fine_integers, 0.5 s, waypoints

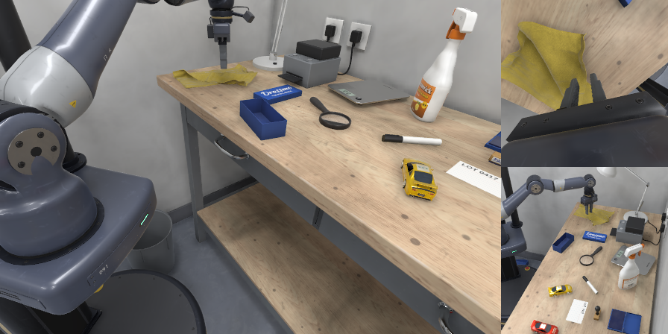R 161 633 973, 4 -3 -100, 31 -95 4, 24. Camera 466 -232 1224, -18 79 -59, 97 25 4
16059,63274,97279,30665,4880,523,2388

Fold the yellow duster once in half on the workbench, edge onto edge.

22138,63076,97421,31401,1967,-30,2388
